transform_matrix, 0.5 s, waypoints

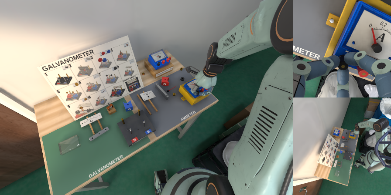R 421 -89 88, 0 0 -100, 36 -93 0, 10, tips 0 -12 146, 14 4 146, -9 7 145. Base. Camera 40 206 677, 53 -4 -85, -7 -100 0
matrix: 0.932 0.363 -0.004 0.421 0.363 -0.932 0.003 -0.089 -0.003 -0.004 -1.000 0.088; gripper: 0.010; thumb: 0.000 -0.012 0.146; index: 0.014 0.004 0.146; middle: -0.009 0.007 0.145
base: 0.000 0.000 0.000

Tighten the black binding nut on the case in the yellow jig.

matrix: 0.854 0.520 -0.003 0.421 0.520 -0.854 0.003 -0.090 -0.001 -0.004 -1.000 0.088; gripper: 0.018; thumb: 0.000 -0.018 0.146; index: 0.019 0.006 0.147; middle: -0.014 0.010 0.146
